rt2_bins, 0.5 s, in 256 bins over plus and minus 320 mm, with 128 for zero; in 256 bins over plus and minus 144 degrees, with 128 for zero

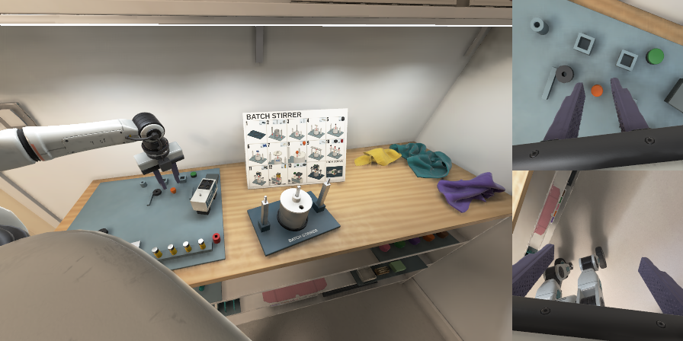R 360 -280 1129, 0 0 -100, -43 -90 0, 128. L 358 576 911, 8 25 -97, 96 -28 0, 40. Base. Head 33 40. Camera 141 46 1364, 64 42 -64, 54 -84 0

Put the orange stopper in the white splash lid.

0 128 128 128 128 128 128 0 127 128 120 128 128 128 187 128 128 128 128 128
